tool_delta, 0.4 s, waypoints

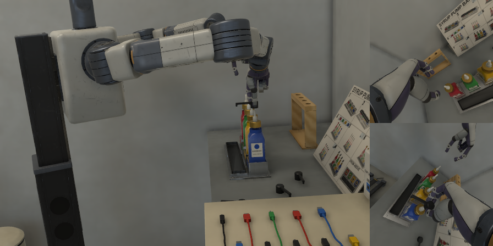R 207 328 1427, -1 100 1, 5 -1 100, 18, tips 14 30 124, 24 62 125, 6 64 125, -10 43 56, -22 42 51. L 216 264 1697, 0 100 0, -100 0 3, 49, tips 16 -15 124, 24 -79 125, 6 -79 126, -10 -41 66, -21 -39 60. Base. Camera 587, -2 26 97, 100 9 0

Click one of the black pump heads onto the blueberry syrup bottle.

R500500511500500500485t502522492i498490497m500489495r500500500l501500501 L500500500500498500499t500500500i500500500m499500500r500500499l500500500 B500500500
